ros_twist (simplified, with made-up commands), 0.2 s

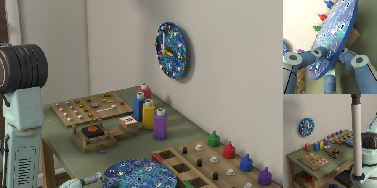R 278 -373 40, 99 1 -11, -11 0 -99, 4, tips 0 -14 147, 7 4 148, -7 4 148. Base. Camera -145 -1325 779, 43 81 -41, 88 -47 1

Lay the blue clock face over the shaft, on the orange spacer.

twist: {linear: {x: 0.000, y: 0.000, z: 0.000}, angular: {x: 0.00, y: 0.00, z: 0.00}}
gripper: {position: 0.039}
thumb: {thumb_x: 0.000, thumb_y: 0.130, thumb_z: -0.104}
index: {index_x: -0.133, index_y: -0.078, index_z: -0.173}
middle: {middle_x: 0.134, middle_y: -0.076, middle_z: -0.175}
cmd_vel: {linear: {x: 0.000, y: 0.000}, angular: {z: 0.00}}
